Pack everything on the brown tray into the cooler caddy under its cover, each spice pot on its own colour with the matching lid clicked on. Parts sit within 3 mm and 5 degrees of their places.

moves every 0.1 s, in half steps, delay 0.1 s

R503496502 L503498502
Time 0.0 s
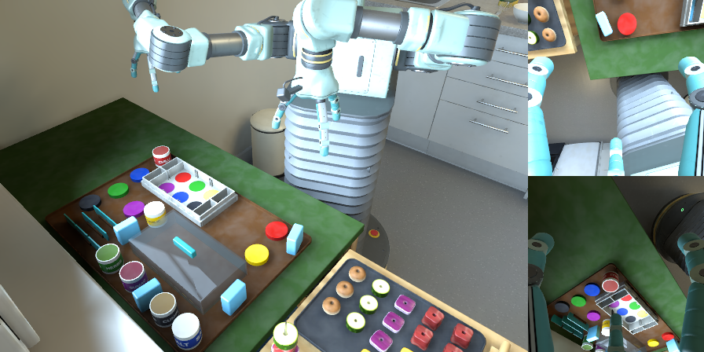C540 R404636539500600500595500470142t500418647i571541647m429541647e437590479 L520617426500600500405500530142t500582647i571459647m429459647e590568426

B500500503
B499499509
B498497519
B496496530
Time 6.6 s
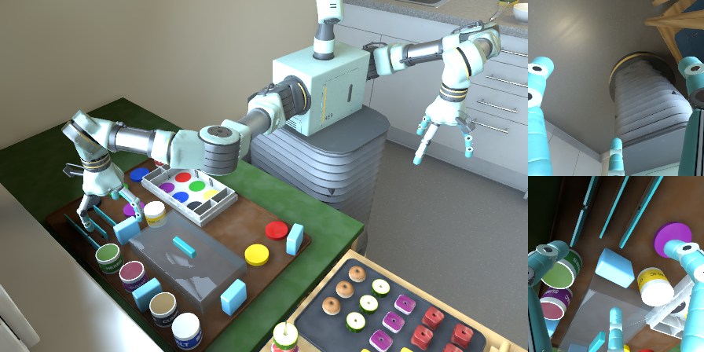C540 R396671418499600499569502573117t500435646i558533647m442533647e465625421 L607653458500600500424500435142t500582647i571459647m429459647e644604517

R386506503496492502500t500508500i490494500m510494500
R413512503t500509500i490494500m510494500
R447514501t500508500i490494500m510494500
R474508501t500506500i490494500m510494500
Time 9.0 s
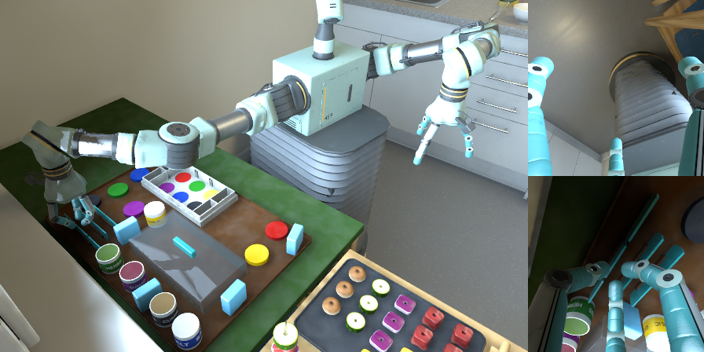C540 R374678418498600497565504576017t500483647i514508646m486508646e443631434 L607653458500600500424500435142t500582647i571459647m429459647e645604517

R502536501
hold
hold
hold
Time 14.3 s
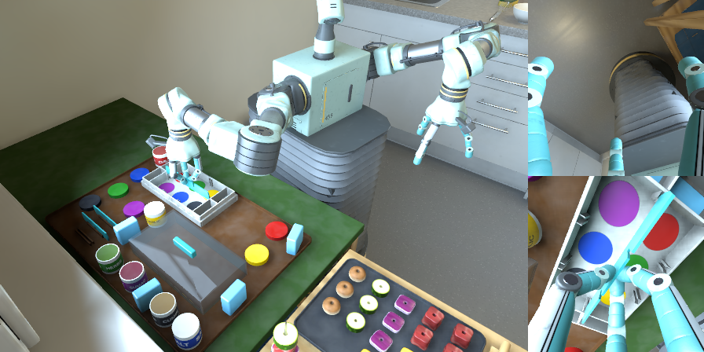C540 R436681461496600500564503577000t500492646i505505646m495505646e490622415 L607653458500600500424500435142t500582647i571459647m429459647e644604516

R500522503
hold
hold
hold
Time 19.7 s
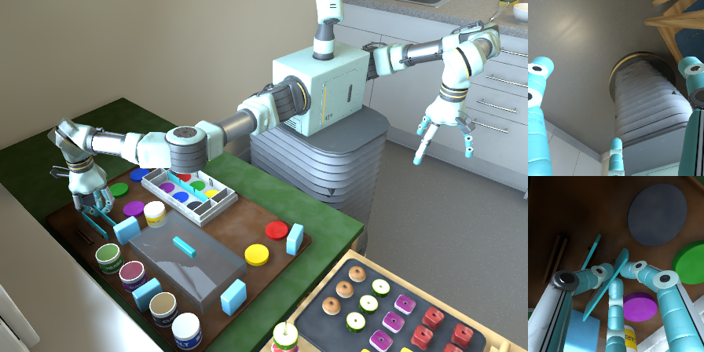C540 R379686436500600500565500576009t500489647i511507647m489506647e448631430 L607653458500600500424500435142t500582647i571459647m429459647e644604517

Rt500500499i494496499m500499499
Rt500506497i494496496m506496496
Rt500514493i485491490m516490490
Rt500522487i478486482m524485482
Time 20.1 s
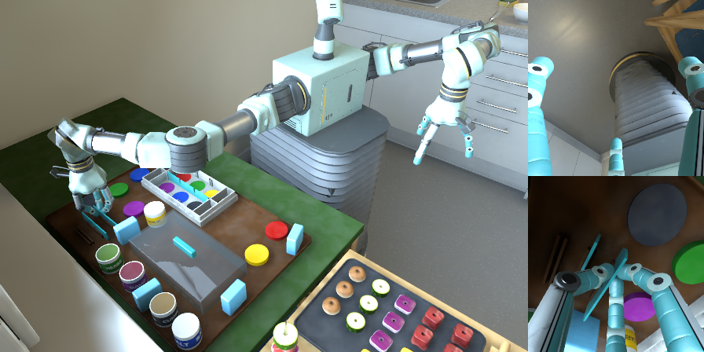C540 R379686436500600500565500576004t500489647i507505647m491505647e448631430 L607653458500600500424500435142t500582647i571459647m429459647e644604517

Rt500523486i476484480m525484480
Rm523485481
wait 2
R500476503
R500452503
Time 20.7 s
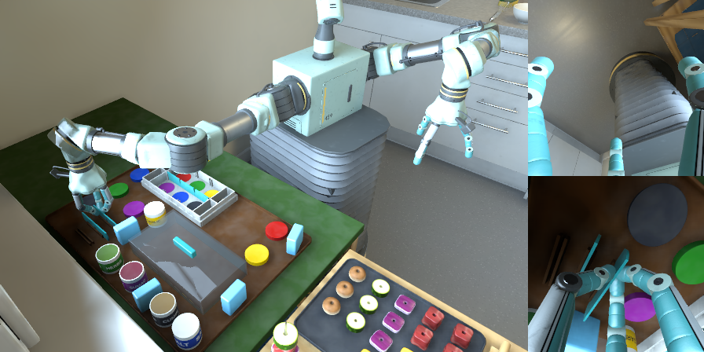C540 R379686436500600500565500576000t500491646i505505646m495505646e448631430 L607653458500600500424500435142t500582647i571459647m429459647e644604517

R500420503
R507398508500502500500
R535406523500518500500e522472491
R567428544500536500500
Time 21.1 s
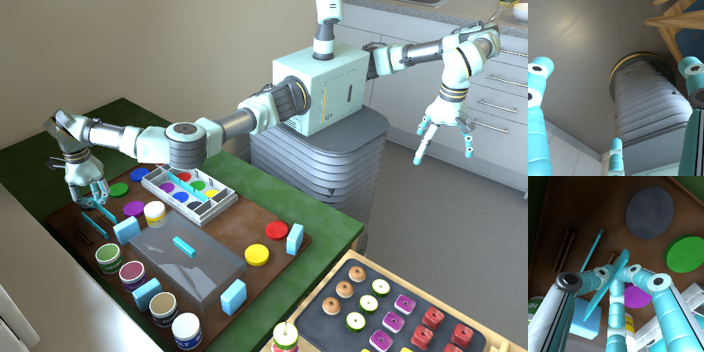C540 R379676436500600500565500576000t500492646i505505646m495505646e448628430 L607653458500600500424500435142t500582647i571459647m429459647e644604517

R598456562498556499500
R614476571498572499500i478484481m522484482
R623490576498584499500
R625496580501592498500
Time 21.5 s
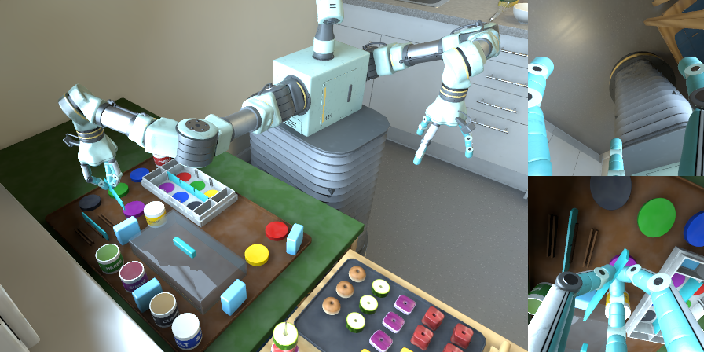C540 R390667444499600499581501558000t500492646i505505646m495505646e456624426 L607653458500600500424500435142t500582647i571459647m429459647e644604517

R628500579501598498500
R627500581501600498500e557524470
R627500581500602497500e549526474
R625502580500600497500e541526478
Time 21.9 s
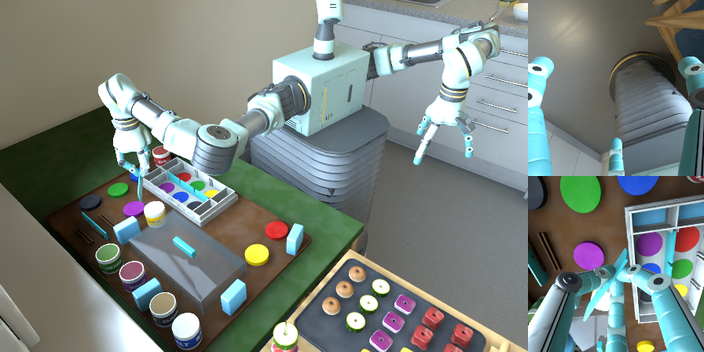C540 R409667455499600500599501512000t500491646i506504646m495505646e467625420 L607653458500600500424500435142t500582647i571459647m429459647e644604516

R622508577500596497500e529530484
R614520571500590497500e523534485
R587534557501582498500e513546489
R557544537501570498500e502558494
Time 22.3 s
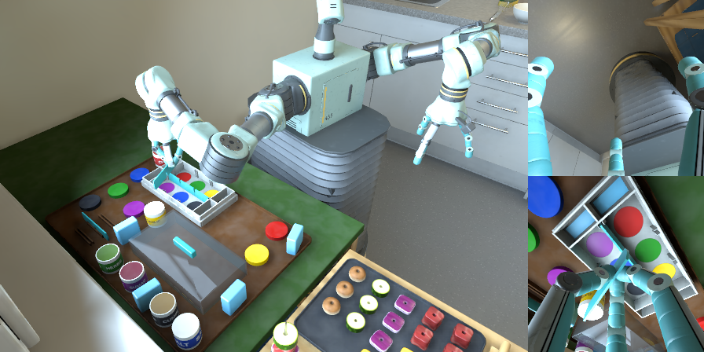C540 R428668467499600499593501462000t500491646i506504646m495505646e472629418 L607653458500600500424500435142t500582647i571459647m429459647e644604516

R529536521501550498500e501546496
R513522512e498532499
Re501516498
Rt500523486i479483481m521483482
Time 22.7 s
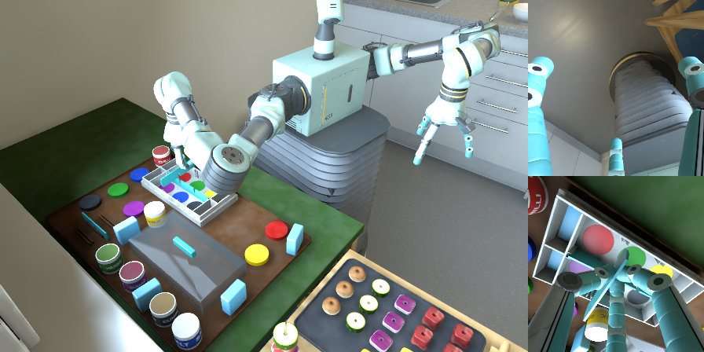C540 R435674471499600500577500436000t500491646i506504646m495505646e472636417 L607653458500600500424500435142t500582647i571459647m429459647e644604516

hold
hold
R499502502502500501500
R499506502502500504500
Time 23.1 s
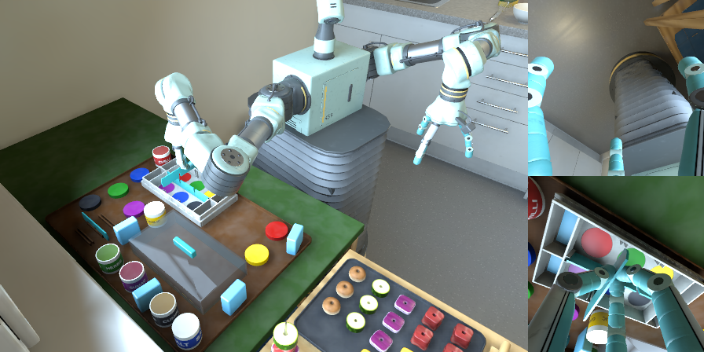C540 R435675472500600500576500435000t500491647i506504646m495504646e471637417 L607653458500600500424500435142t500582647i571459647m429459647e644604516

R500518500
R502528501
R500536503
R500540503
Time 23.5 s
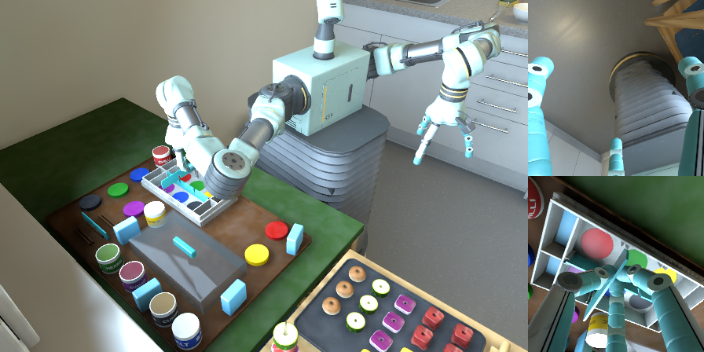C540 R435677472498600501575502434000t500491647i506504646m495504646e472640416 L607653458500600500424500435142t500582647i571459647m429459647e644604516

R500538503
R500534503
R500522503
hold
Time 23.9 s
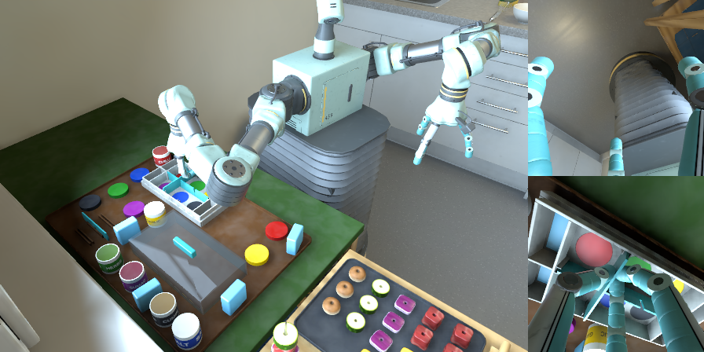C540 R435683472498600501576502435000t500491647i506504646m495504646e473644416 L607653458500600500424500435142t500582647i571459647m429459647e644604516

hold
Rt501523485i480483482m520483483
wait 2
Rt500512493i489491492m511491492
Rt500500501i499500500m501500500
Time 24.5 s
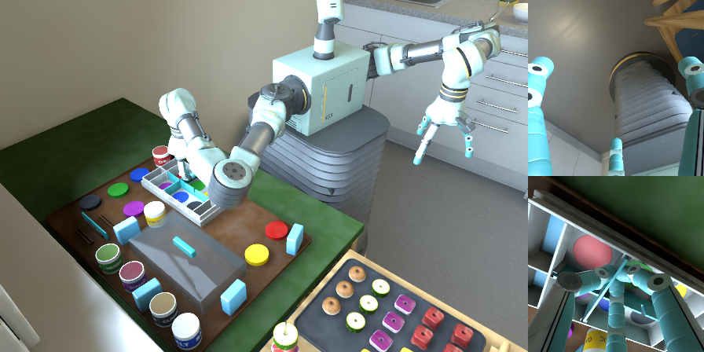C540 R435685472498600501576502435000t500491647i506504646m495504646e473646416 L607653458500600500424500435142t500582647i571459647m429459647e644604516

Rt500498500i501501500m499501500
Rt500498500i502501500m498501500
Rt500497499i503501499m497501499
Rt500495499i505502500m495502500
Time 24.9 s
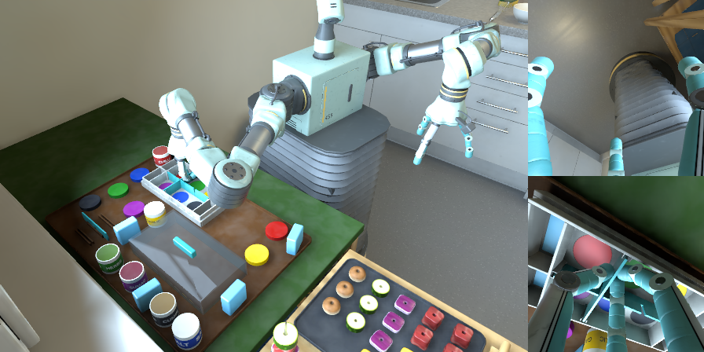C540 R435685472498600501576502435005t500488647i508506646m493506646e473646416 L607653458500600500424500435142t500582647i571459647m429459647e644604516

Ri505502500m495502500
Rt500498500m496501501
hold
Ri503500501
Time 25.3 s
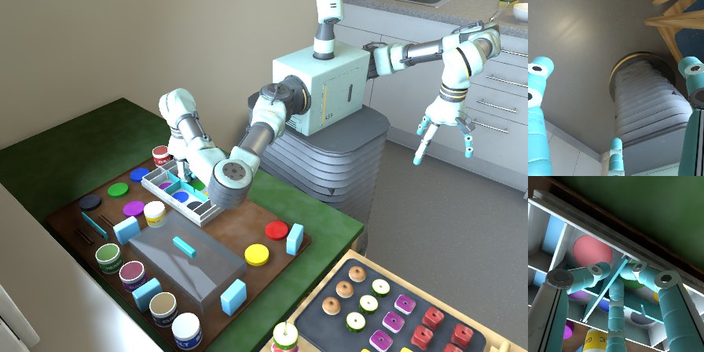C540 R435685472498600501576502435013t500484647i511507646m488508646e473646416 L607653458500600500424500435142t500582647i571459647m429459647e644604516

Ri503500501m498500501
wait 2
R499452502i503501501
R494414498500498500500m498500500
R464404478500482500500i501501501
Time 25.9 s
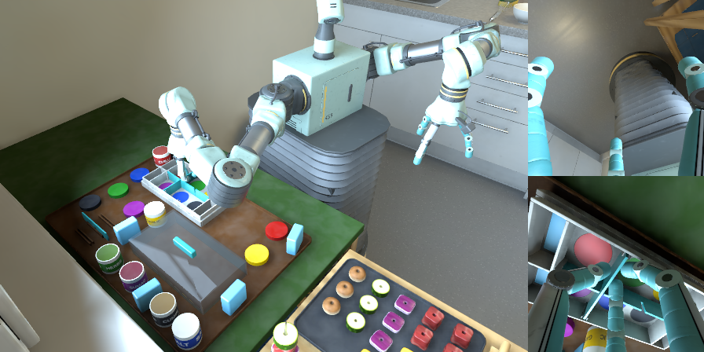C540 R435682471498600501576502435015t500485647i514508647m487507647e473645416 L607653458500600500424500435142t500582647i571459647m429459647e644604516

R430426456500464500500i499500500m500501500
R399456435500444500500
R381478422500428500500m501500500e478484509
R373490416498416499500e468486513
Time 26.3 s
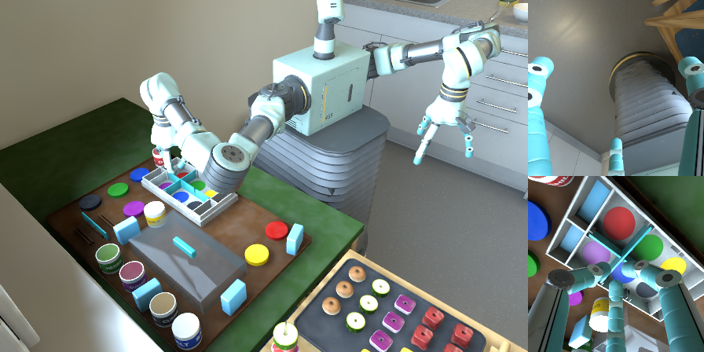C540 R425671465498600501587502450016t500484647i514508647m486508647e472635417 L607653458500600500424500435142t500582647i571459647m429459647e644604516

R373496416498408499500e456488520
R373498416498402499500e451484523
R373498416498400499500e441488529
R371498415498398499500
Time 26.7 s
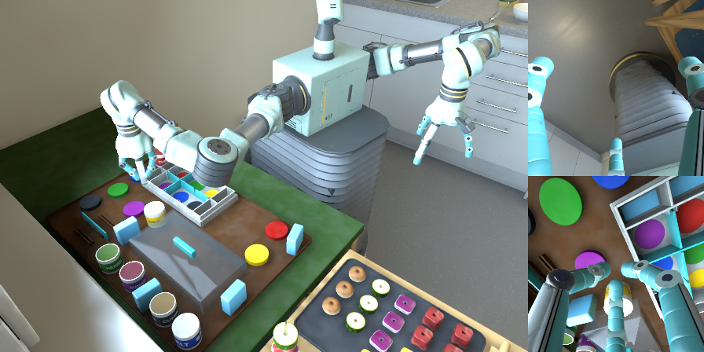C540 R405671452499600501600501496015t500484647i514508647m487508647e465632420 L607653458500600500424500435142t500582647i571459647m429459647e644604516

R371498415498400499500
R371498415497404500500
R378500420497410500500t500498500i501501500m498501500
R398508432499418502500
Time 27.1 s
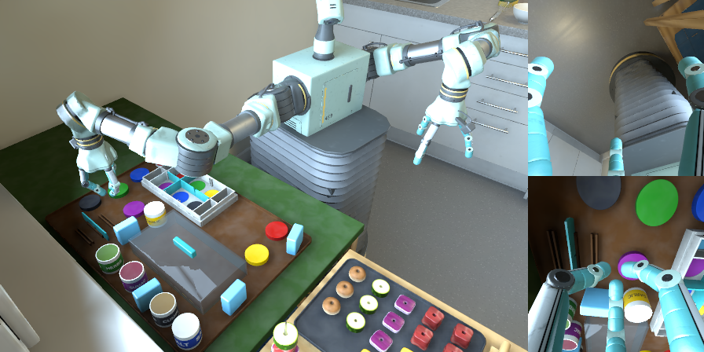C540 R386671438500600500589499546015t500484647i514508647m487508647e453630426 L607653458500600500424500435142t500582647i571459647m429459647e644604517

R424514449499430502500t500499500
R452514467499452502500
R475508484497472500500
hold
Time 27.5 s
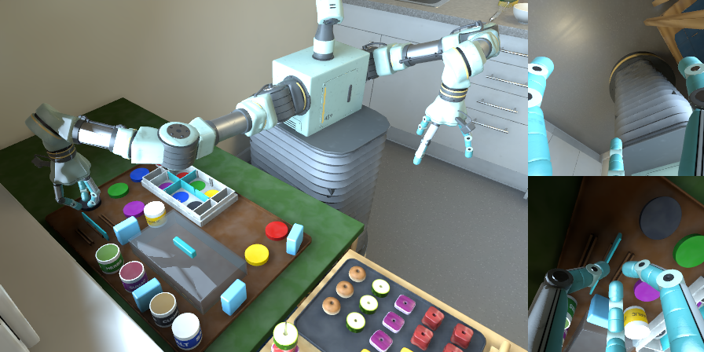C540 R374673430500600501567499574018t500483647i515509647m485509647e442631435 L607653458500600500424500435142t500582647i571459647m429459647e644604517

hold
R499496504
hold
hold
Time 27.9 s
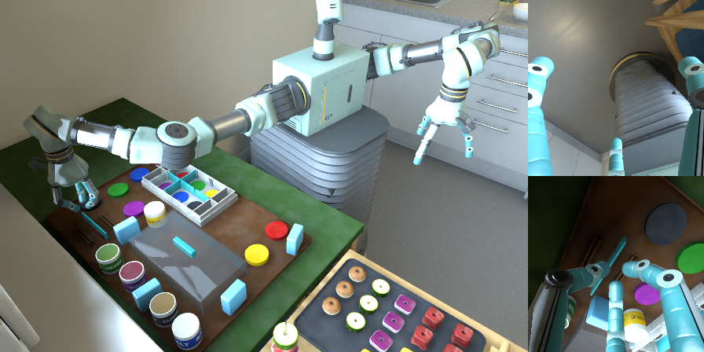C540 R373673429500600500565500576018t500483647i515509647m485509647e440632436 L607653458500600500424500435142t500582647i571459647m429459647e644604517

R501504506
R501514506
R501532506
R500546503
R500550503
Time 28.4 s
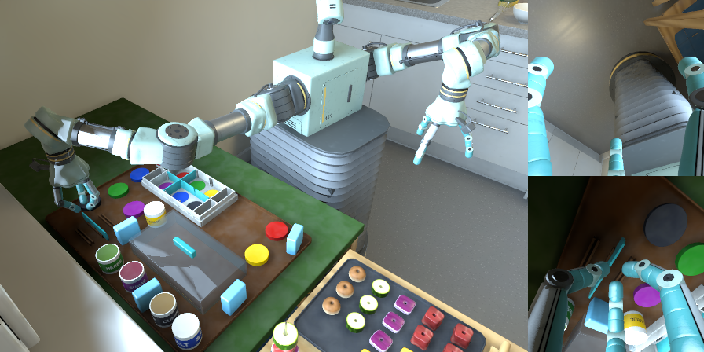C540 R373675430500600500565500576018t500483647i515509647m485509647e441632435 L607653458500600500424500435142t500582647i571459647m429459647e644604517

R500548503
R500538503
R500530503
hold
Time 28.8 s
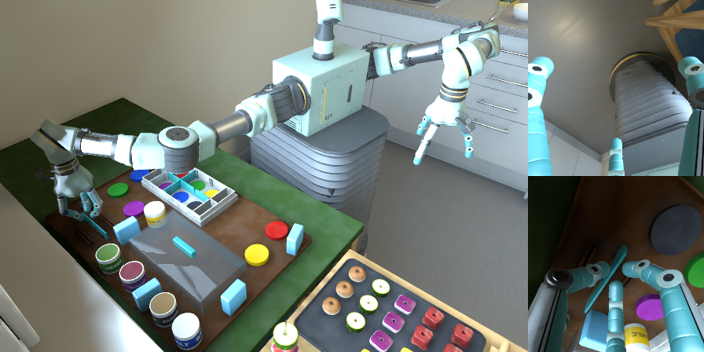C540 R373683430500600500565500576018t500483647i515509647m485509647e442634434 L607653458500600500424500435142t500582647i571459647m429459647e644604517

hold
hold
R500498503
hold
